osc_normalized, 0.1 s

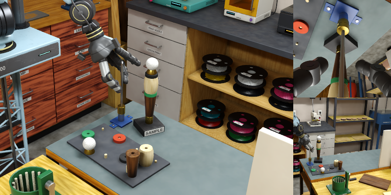R 589 147 1045, 47 18 -87, -36 93 0, 44, tips 0 -35 176, 30 122 160, 0 32 178, -30 124 158. Base. Camera 1508 -875 1760, -54 69 -49, 77 63 4

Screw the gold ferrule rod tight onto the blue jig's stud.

[-0.002, -0.004, -0.010, 0.012, 0.000, 0.042, 0.42, 0.000, 0.000, 0.000, 0.000, 0.000, 0.000, 0.000, 0.000, 0.000, 0.000, 0.000, 0.000, 0.000, 0.000, 0.000]
